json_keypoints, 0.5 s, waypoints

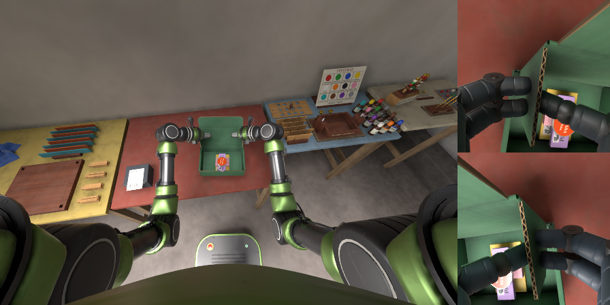R 614 -81 192, 48 11 -87, -5 -99 -15, 0, tips 0 -7 126, 12 9 129, -12 11 129. L 614 132 192, 48 -11 -87, 6 -99 15, 1, tips 0 7 125, 12 -10 129, -12 -11 129. Base. Camera 103 -1 881, 52 -1 -85, -2 -100 0
{"right": {"points": [556.3, -94.2, 296.3, 614.8, -71.2, 193.6, 613.7, -91.3, 190.5], "thumb": [0.0, -7.4, 125.5], "index": [11.5, 9.4, 128.7], "middle": [-11.5, 10.9, 129.5]}, "left": {"points": [556.4, 144.9, 295.8, 615.1, 121.9, 193.2, 613.9, 142.5, 190.0], "thumb": [0.0, 7.4, 125.1], "index": [11.5, -10.0, 128.5], "middle": [-11.5, -11.0, 129.3]}, "base": [0.0, 0.0, 0.000]}

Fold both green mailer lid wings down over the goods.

{"right": {"points": [511.6, -92.9, 273.3, 588.7, -70.8, 183.5, 588.0, -90.5, 180.4], "thumb": [0.0, -1.6, 122.8], "index": [11.5, 3.9, 126.6], "middle": [-11.5, 3.9, 126.5]}, "left": {"points": [511.7, 145.1, 272.8, 588.9, 122.2, 183.2, 588.4, 141.9, 180.0], "thumb": [0.0, 3.0, 123.4], "index": [11.5, -3.9, 126.7], "middle": [-11.5, -3.3, 126.1]}, "base": [0.1, 0.0, 0.000]}
